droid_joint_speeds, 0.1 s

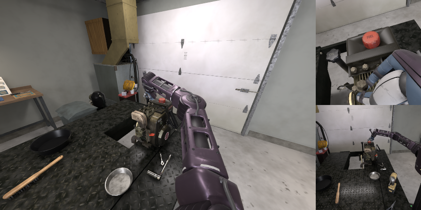R joints 120 69 -111 57 -113 70 -51, 537 -632 410, 78 -6 -63, -39 -83 -41, 0, tips 13 31 105, 14 46 106, 6 37 56, -8 35 50, -18 34 46. Torso joints 758. Base. Head -58 26. Camera 100 -82 686, 48 -76 -44, -85 -53 0

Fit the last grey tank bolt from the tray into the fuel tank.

[-0.02, 0.19, -0.06, -0.08, -0.33, -0.45, -0.67, 1.00, 0.000, 0.000, 0.000, 0.000, 0.000, 0.000, 0.000, 0.000, 0.000, 0.000, 0.000, 0.000, 0.000, 0.000, 0.000, 0.000, 0.000, 0.000, 0.00, 0.00, 0.00]
